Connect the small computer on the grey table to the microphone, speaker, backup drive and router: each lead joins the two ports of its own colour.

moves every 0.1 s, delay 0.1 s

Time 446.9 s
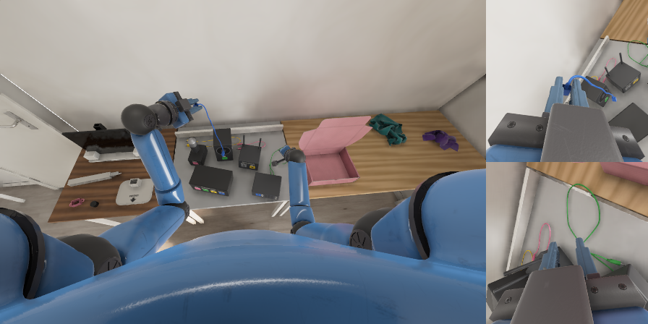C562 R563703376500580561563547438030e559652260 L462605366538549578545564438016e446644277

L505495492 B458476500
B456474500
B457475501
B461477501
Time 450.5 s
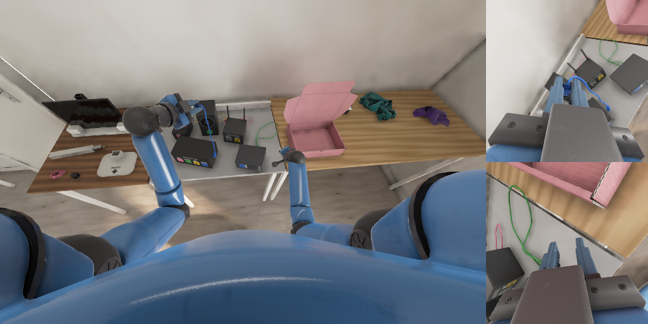C562 R562702377499579561562548438030e558653262 L462605366538548579545565439016e445645279

hold
hold
hold
L500500500
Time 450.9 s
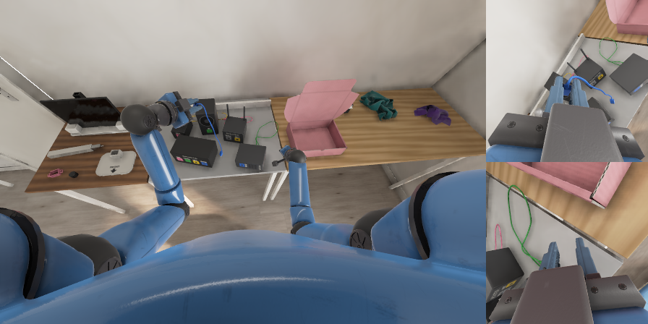C562 R562702377499579562562548439030e558653262 L462604366538548579545565439016e445644279

hold
hold
hold
hold
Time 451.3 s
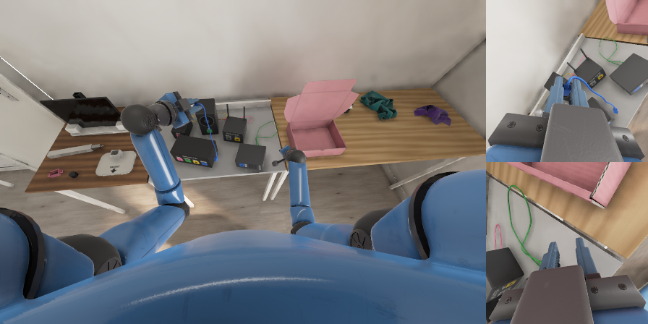C562 R562702377499579561562548439030e558653262 L462604366538548579545565439016e445644279

hold
hold
hold
hold
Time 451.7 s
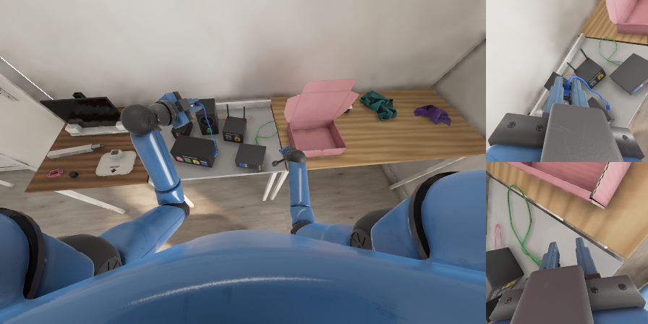C562 R562702378499579562562548439030e558653262 L462604366538548579545565439016e445644279

hold
hold
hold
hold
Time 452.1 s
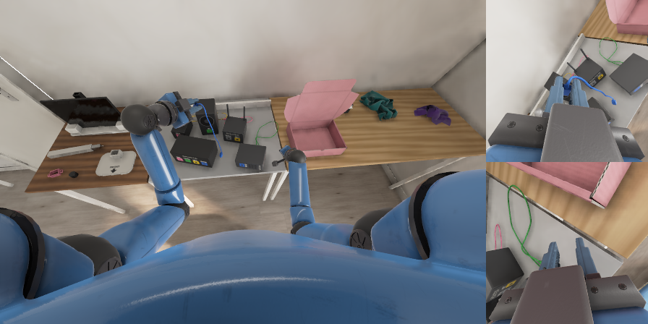C562 R562702377499579561562548439030e558653262 L462604366538548579545565439016e445644279

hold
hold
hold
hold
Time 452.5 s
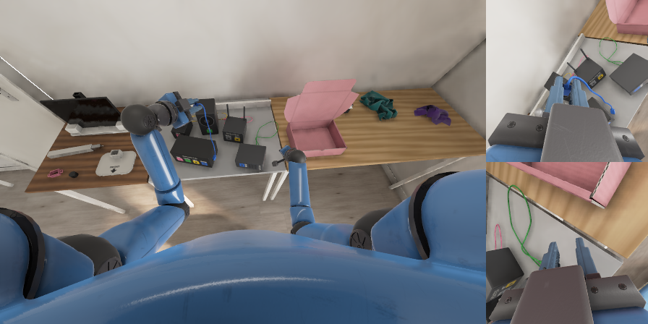C562 R562702377499579561562548439030e558653262 L462604366538548579545565439016e445644279

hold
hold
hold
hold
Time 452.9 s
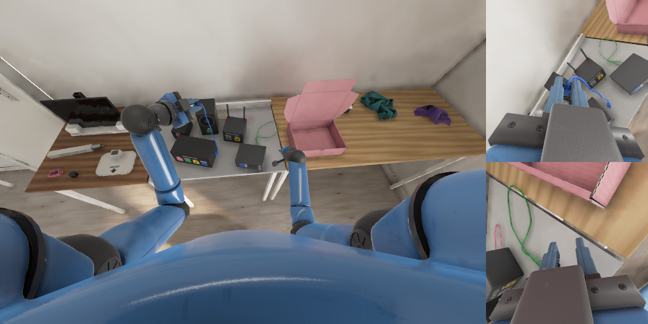C562 R562702377499579562562548439030e558653262 L462604366538548579545565439016e445644279

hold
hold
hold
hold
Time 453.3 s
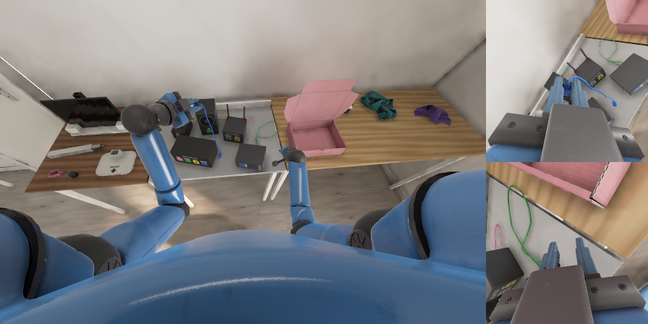C562 R562702377499579561562548439030e558653262 L462604366538548579545565439016e445644279

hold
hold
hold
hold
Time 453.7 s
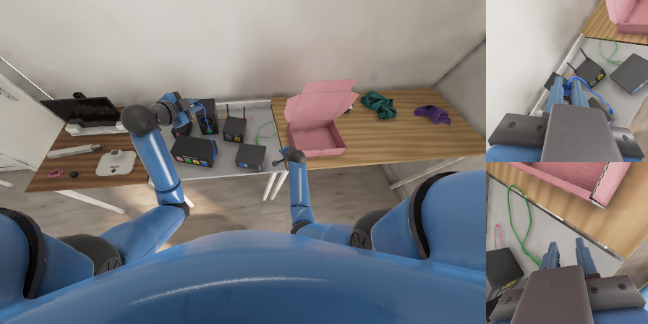C562 R562702377499579562562548439030e558653262 L462604366538548579545565439016e445644279

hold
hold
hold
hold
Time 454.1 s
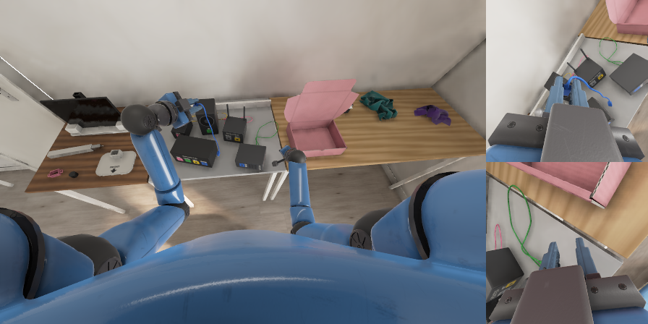C562 R562702377499579562562548439030e558653262 L462604366538548579545565439016e445644279

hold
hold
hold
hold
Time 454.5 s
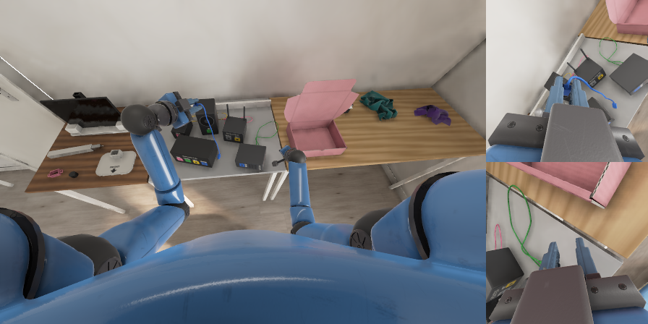C562 R562702377499579562562548439030e558653262 L462604366538548579545565439016e445644279

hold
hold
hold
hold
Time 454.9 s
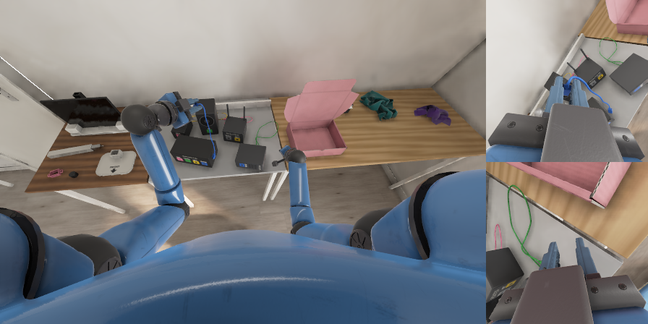C562 R562702377499579562562548439030e558653262 L462604366538548579545565439016e445644279

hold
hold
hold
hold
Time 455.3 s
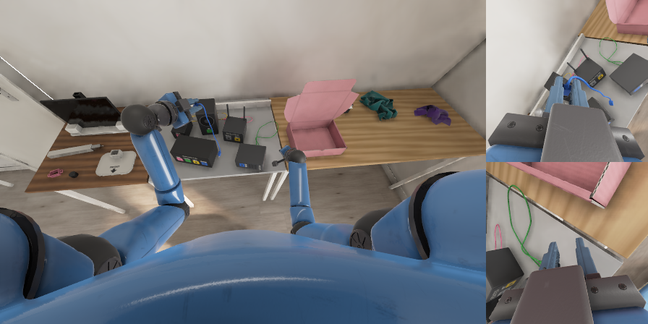C562 R562702377499579562562548439030e558653262 L462604366538548579545565439016e445644279

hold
L497498499499497496500
L493497498498494490500
L488494497497490482500
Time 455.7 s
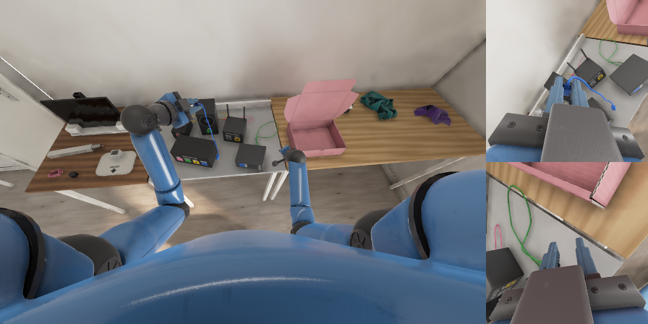C562 R562702377499579561562548439030e558653262 L461604366538548579548563439016e444644279

L484491497495487476500
L484488495494487473500
R500500500500500500470 L485485494494487471500
L487482493494488470500
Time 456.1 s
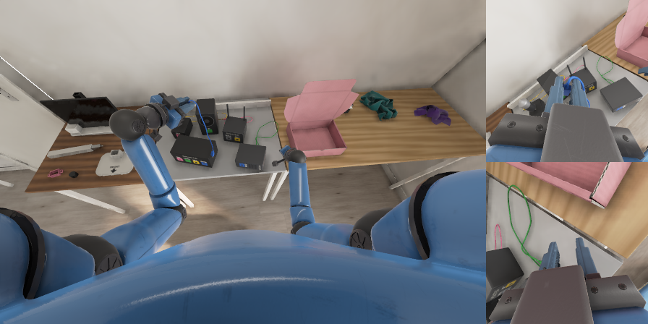C562 R563702378499579562562548439030e558653262 L455600365539540583576538447016e442645276

L489480492494489469500
L489481492493490469500
L486485493493491469500
L480493496494490469500
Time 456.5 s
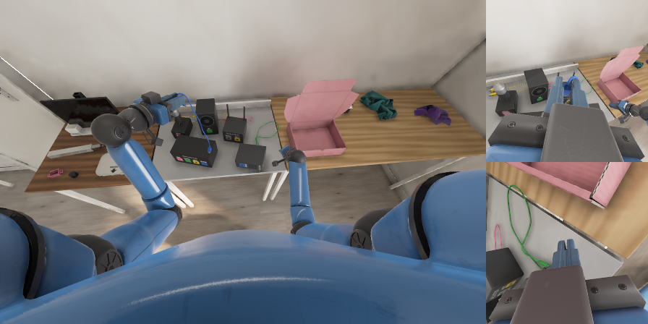C562 R562702378499579561562548439000e558653262 L450592361540530587591492460016e438645275

L473501499494490469500
L466510504494491470500
L462517508495491472500
L461522511496492475500
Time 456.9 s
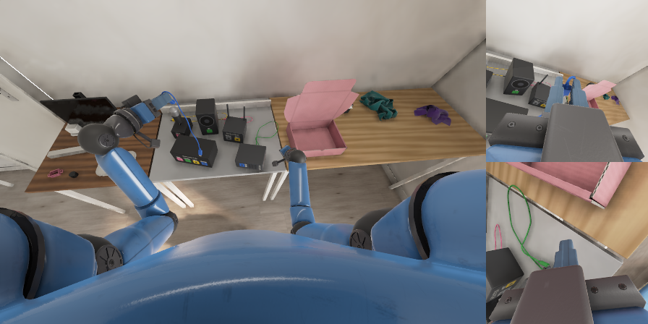C562 R562702378499579562562549439000e558653262 L438592361539519590581447476016e435648268

L461524513497493478500
L464523513497494480500
L466522513498495481500
L468520512498496482500
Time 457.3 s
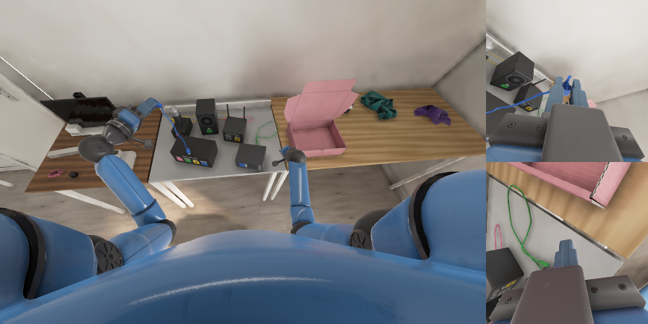C562 R563702378499579561562549439000e558653262 L421602366535510593559421487016e434649262

L469518510498497482500
L471516509498497481500
L472514509498497480500
R499499499 L474513508497498480500
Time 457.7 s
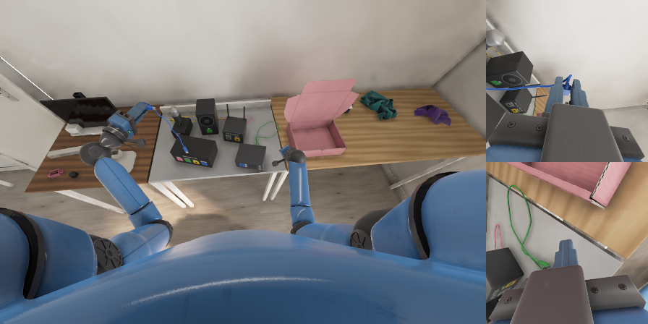C562 R563702378499579561562548439000e558653262 L405612371531502595530405492016e431649262

R496497500 L477515506497499480500
R487490501499498501500 L487520502493499481500
R477483501497496502500 L498525497489498482500
R465475502496494503500 L511531492485498483500
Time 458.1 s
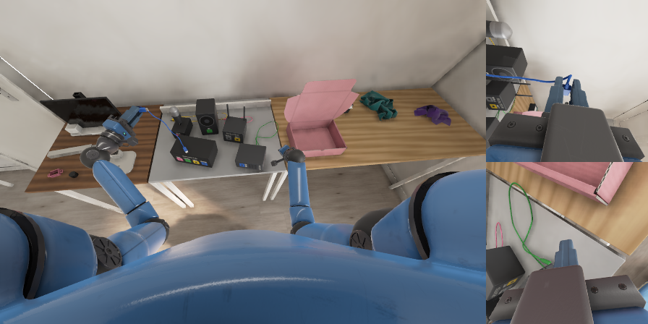C562 R560700378498579561563548439000e558653262 L398618373530499595504400498016e430648262

R457470503496493504500 L521536488481498483500
R452470503496492505500 L524538486479496483500
R450473503496492505500 L524540486479495483500
R448476504496491505500 L526542485478494482500
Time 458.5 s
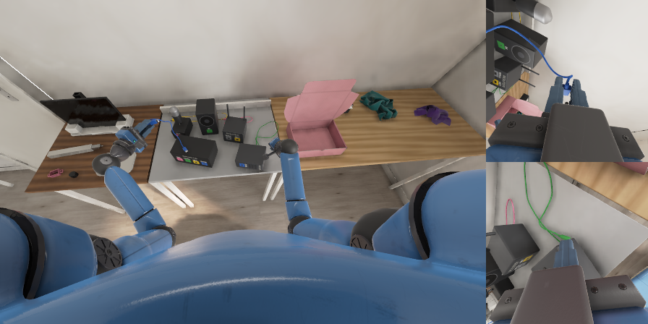C562 R541688378488582555566548443000e555652267 L405634369527517595476406524016e436651255

R446480504496491506500 L526542484477492482500
R445484504496491506500 L526543483477490482500
R444487503496490506500 L527545482477488482500
R443491503497490507500 L527545482478486483500
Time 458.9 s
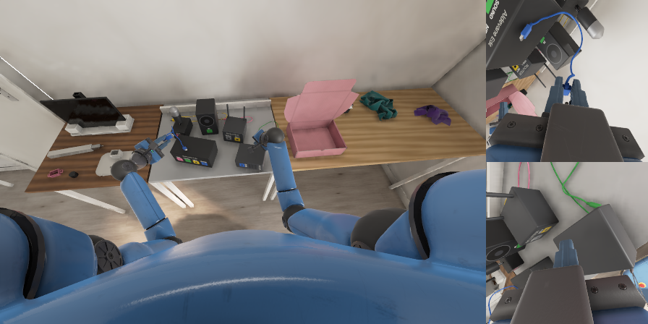C562 R518679380474584548569550449000e551649276 L416653362524542588448429548016e445653247

R443495504497490507500 L527545481478485484500
R444499504498491507500 L527546480478483485500
R445502504498491507500 L526548481479482486500
R447507503498491507500 L525549482480482487500
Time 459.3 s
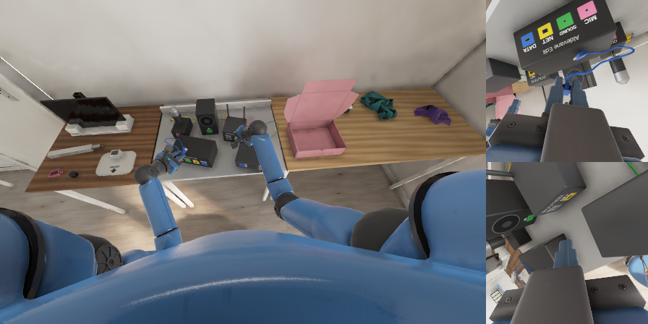C562 R492677381460583539571555457000e543645285 L429674353518564575422463551016e450653239

R450510503499492507500 L524549484482482488500
R454512503499492506500 L523548488484482490500
R458512503499493506500 L521546492485483492500
R469509502500495505500 L515535496489487495500
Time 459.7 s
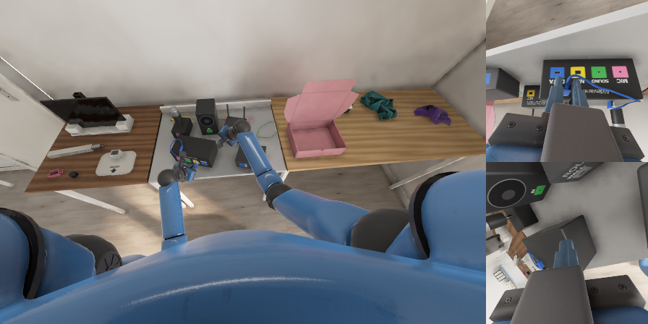C562 R467681382446579529571561465000e534638295 L441699346512581557405493530016e451653235

R481506502500497503500 L510522499493491497500
R492503501 L505510500
L502502500499499499500
hold
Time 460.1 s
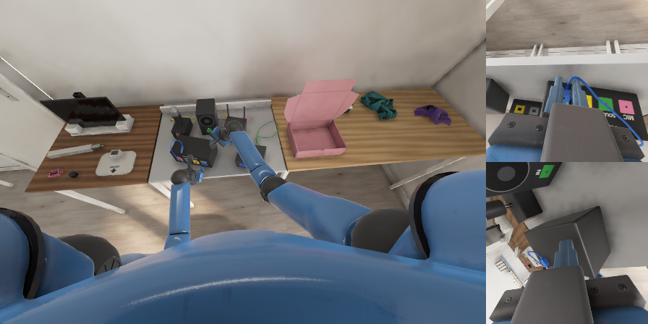C562 R459684383442577527570564468000e531636297 L444707346509586550402499519016e450653237

hold
hold
hold
R499502501 L500500502500499500500
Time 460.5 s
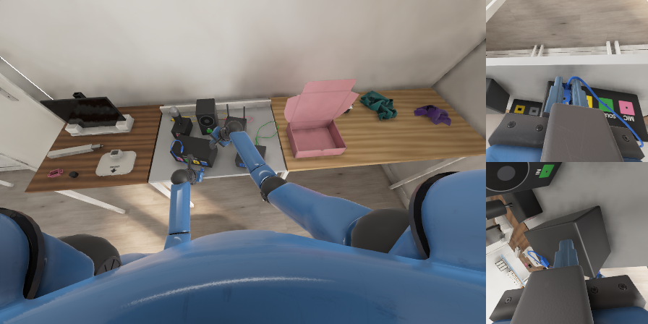C562 R459684383442577527570564468000e531636297 L445707346510586550402500519016e450653237

R498505501 L501499505
R497507501 L502499509500499499500
R496510502 L503500512501498498500
R496512503 L503500512
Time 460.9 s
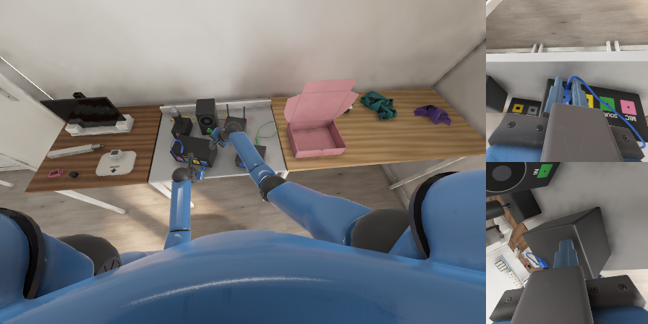C562 R458687384442577527570564468000e530635298 L445707350510586551401501517016e449653241

R497511502 L502499510
R498509501 L501499507
R498511500500500500500
L500500505
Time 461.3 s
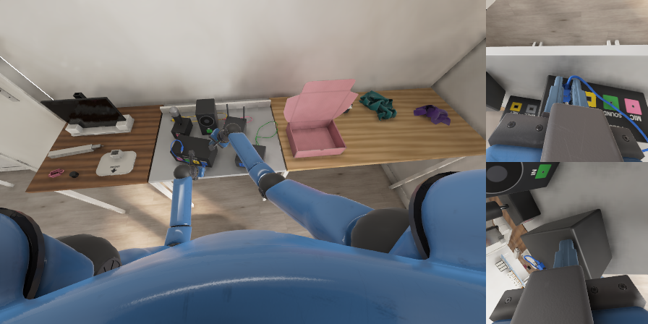C561 R457689385441576528569565468000e529634300 L445707353509586550401501516016e449654245

hold
hold
hold
L500500506
L501500508
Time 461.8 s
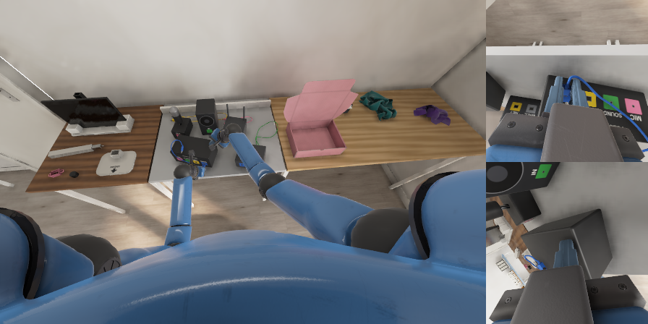C561 R457689385441576528569565468000e529634300 L445707353509586551401501517016e449653245

L502500511
R498511499 L502500514
R497511498 L502500515501500499500
L502500513
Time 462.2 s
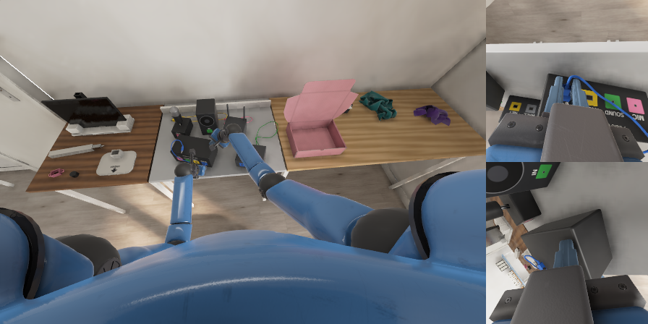C561 R457689386441576528569565468000e530634301 L446707355509586550401501517016e449653247

R497511497
hold
R497511498 L501500508
L500500505
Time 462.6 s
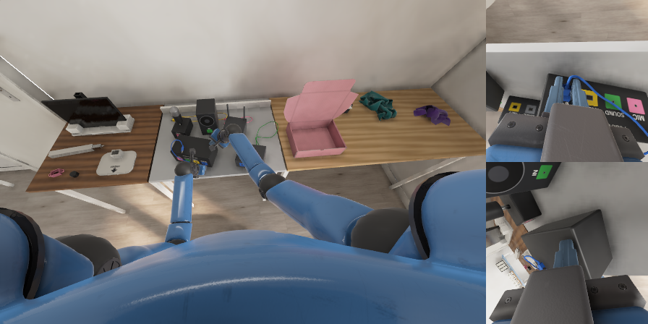C561 R457689386441576529569565469000e530634300 L446707355509587549401501516016e449653248

R498511500
hold
hold
L500500502
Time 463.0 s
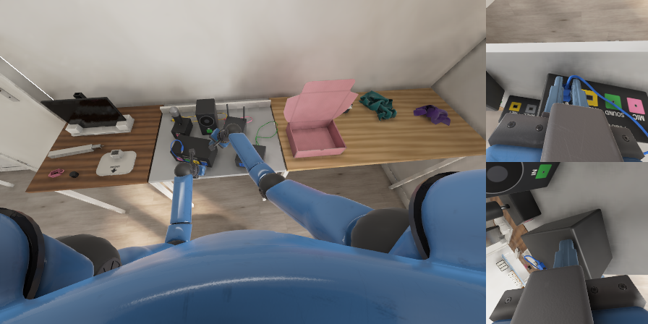C561 R457689385441576528569565468000e529634300 L446707355509586550401501516016e449653247

L500500500501500500512
hold
hold
L499500500
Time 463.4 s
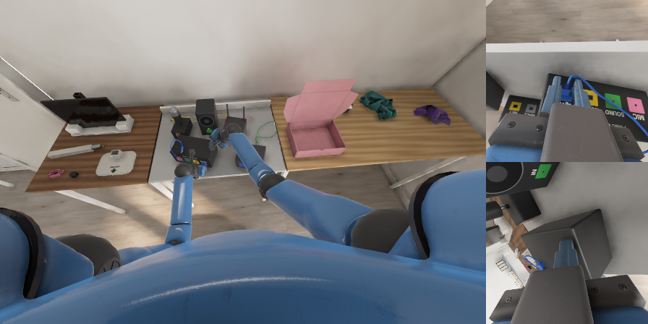C561 R457689385441576527569565468000e529634300 L446707354509586551401501516027e449653246

hold
R498510501 L498498499
R498507500 L498493497
R500503500 L498489495
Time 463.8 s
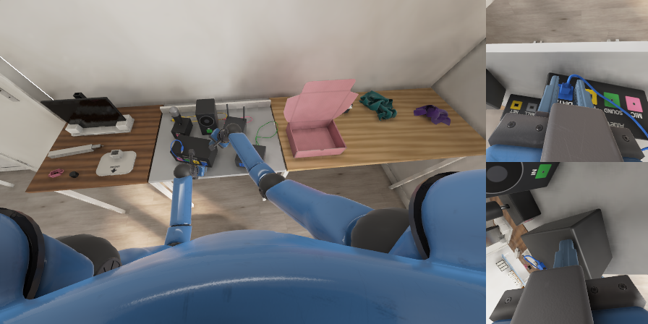C561 R457689385441576527569565468000e529634300 L446705353509586551401501516028e449653244

R502496499 L498487493
R507486496501500500500 L497486495
R513475493502501502500 L497485499
R523469489503502504500 L496474501500500502500
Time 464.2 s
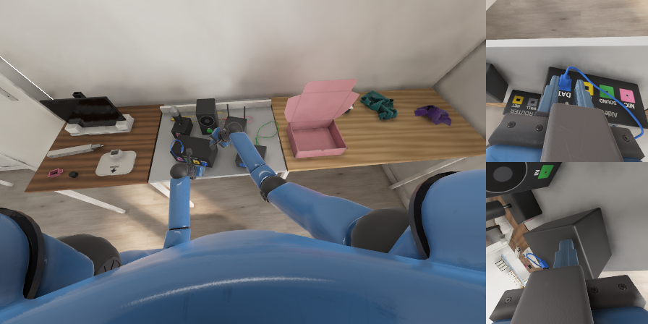C562 R460684383441576528569565468000e532636297 L445700350509586551401501516028e450653241

R532466487505503505500 L493461504500500504500
R537466485507504507500 L490457506499500505500
R540468483507505508540 L488458507499500505500
R543473481507505509540 L486463507499500505500
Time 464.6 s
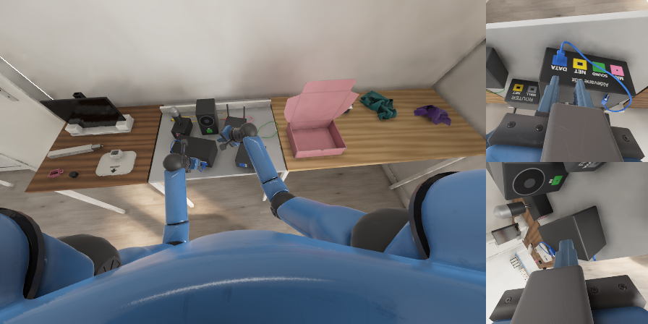C562 R474670377436568537561574470000e541645285 L441683352504586550401495516028e449653245

R545478480508505509540 L486469507499500505500
R547486479508505510540 L486475507499500505500
R549494478508505510540 L486480507499500505500
R549501478507504510540 L486484507499500505500
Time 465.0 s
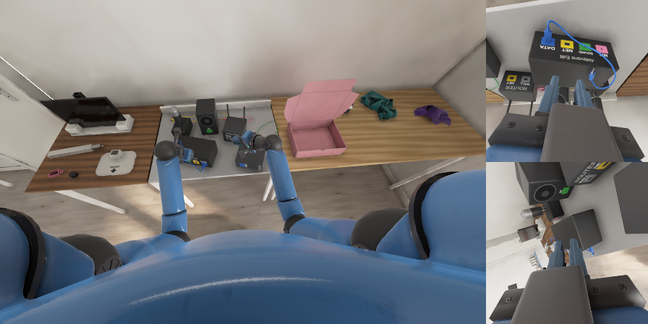C562 R497661367431551551546586476026e554653262 L434669356497587549402487517028e447652256

R549507479507504510540 L486487507499500506500
R548514479506504510539 L488491507499500505500
R545520479505503509500 L489493506499501505500
R541527481505503508500 L489494505499500504500
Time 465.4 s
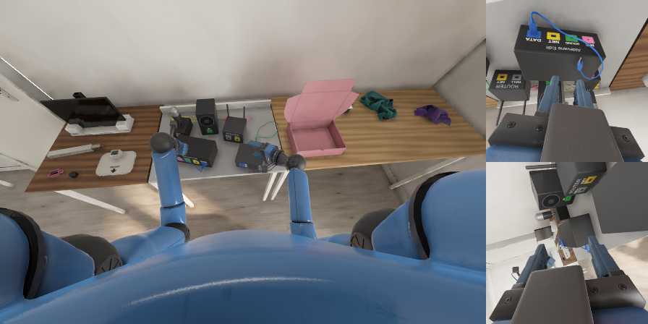C562 R516665359427538558533593481077e557653247 L429665358491588548403481517028e446651260

R538534483505503508500 L490495505499500504500
R533540485505503507500 L491496505499500504500
R528544488505503506500 L492496504499500503500
R521548492506503506500 L493496504500500502500
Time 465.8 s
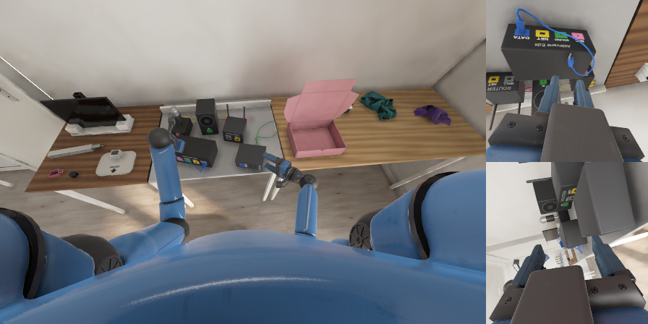C562 R532681352426524563521597488080e554653239 L425663360486588546405475518028e445650264

R515547495507503506500 L494497503500500502500
R509537497505503505500 L496498502499500502500
R505525500504502503500 L498498501
R502512501
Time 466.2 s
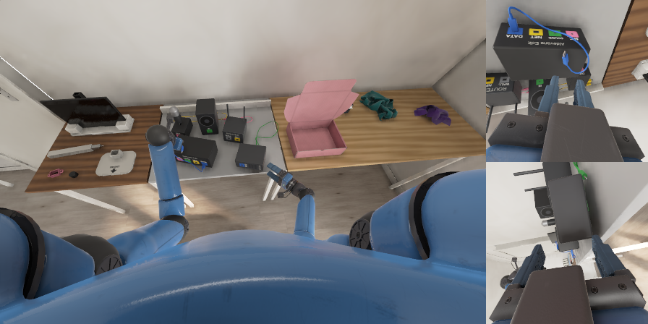C562 R538699349428512568512599496080e555653244 L422661361484588545405473518028e445649266

hold
R500500499
hold
hold
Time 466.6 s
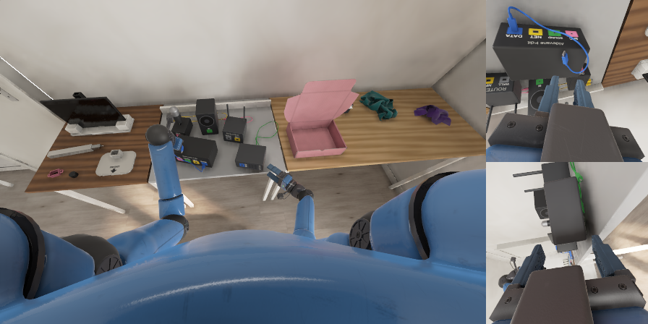C562 R538701350428511568512599497080e556653246 L422661362484588545405473518028e445649267

hold
R498500502
R495501504
R492501507500501500500
R490502509
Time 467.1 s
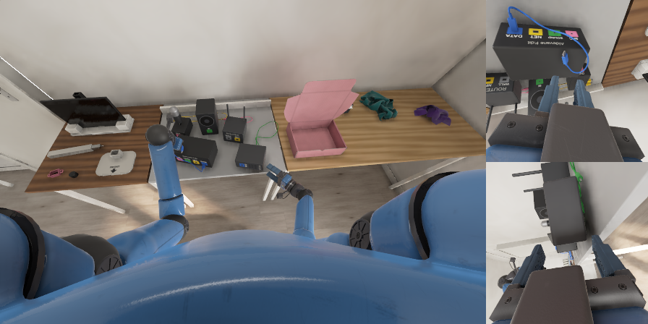C562 R537701350428511568512599497080e556653246 L422661361484588545405473518028e445649266

R490502509
R491501509
R491501508
R492501508
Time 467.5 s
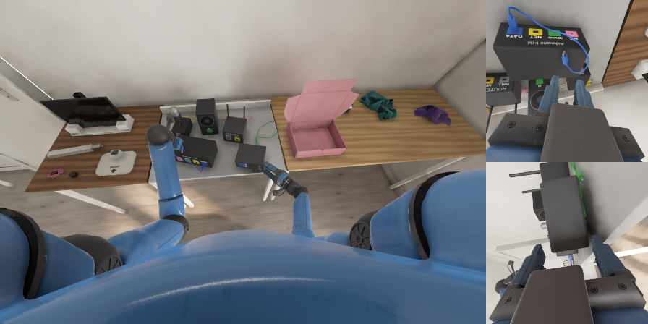C562 R532702355428511569512599497080e557653249 L422661361484588545405473518028e445649266

R492501508
R492501508
R492501508
R493500507
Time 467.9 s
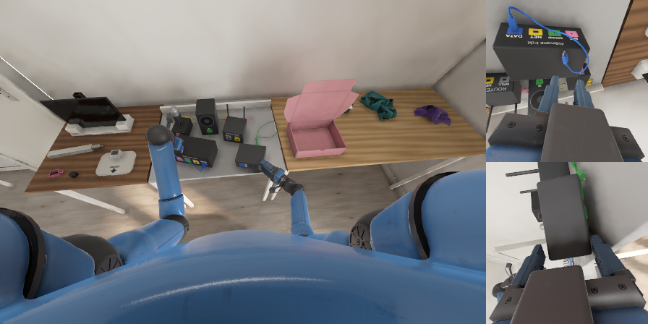C562 R529703358428511569512599497080e557653252 L422661361484588545405473518028e445649266

R494501505
R496500504
hold
hold
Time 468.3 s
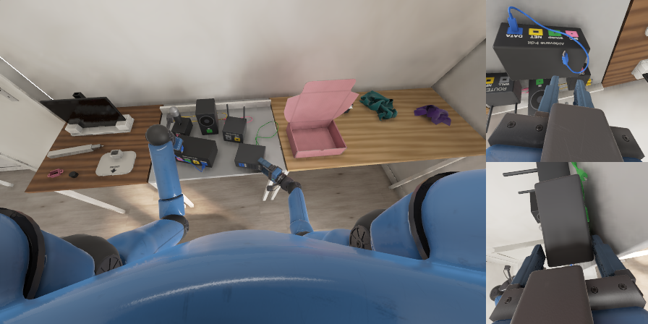C562 R526703361428511569512599497080e558653254 L422661361484588545405473518028e445649266

R499499500500500501460
R499499500500500501460
R500499500500500500460
hold
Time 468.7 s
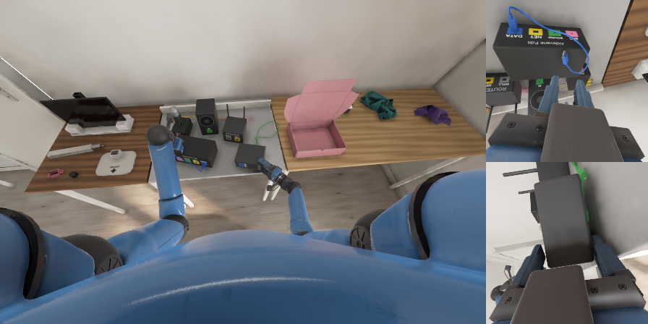C562 R526703361428511569511599496080e558653254 L422661361484588545405473518028e445649266

hold
R500499500500500500490
R500498500500500500490
R500498500500500500490
hold
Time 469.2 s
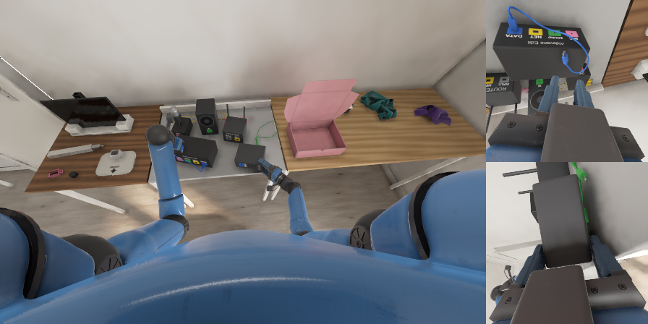C562 R526703361428511569511599496074e558653254 L422661361484588545405473518028e445649266

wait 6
R500497500
hold
R500497499
hold
